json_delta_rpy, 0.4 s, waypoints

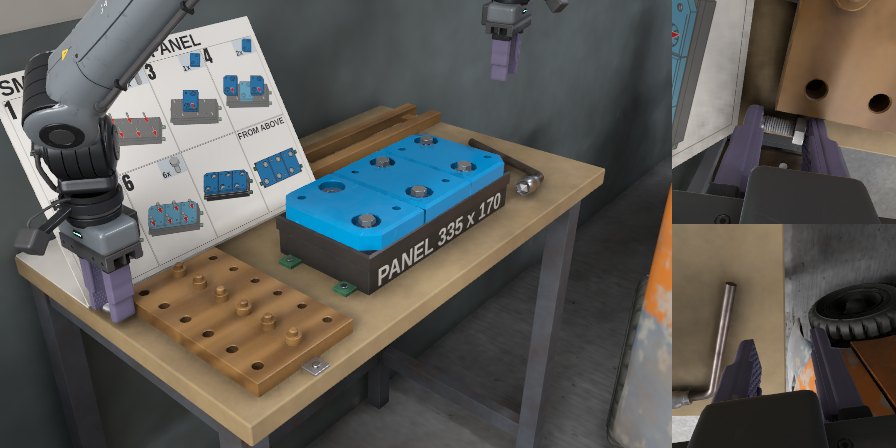R 289 -321 112, 0 0 -100, 17 -99 0, 40. L 342 479 -1, 0 0 -100, -100 -4 0, 32. Base. Camera -362 831 511, 60 -64 -48, -74 -68 -1

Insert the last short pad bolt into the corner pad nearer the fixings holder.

{"right": {"position": {"x": -0.3, "y": 0.2, "z": 0.0}, "rotation": {"roll": 0.0, "pitch": 0.0, "yaw": -0.4}}, "left": {"position": {"x": 0.0, "y": -1.0, "z": 17.0}, "rotation": {"roll": 0.1, "pitch": -0.1, "yaw": 0.5}, "grip": 0.28}, "base": {"forward": 0.1, "left": 0.5, "turn_left": 0.0}}
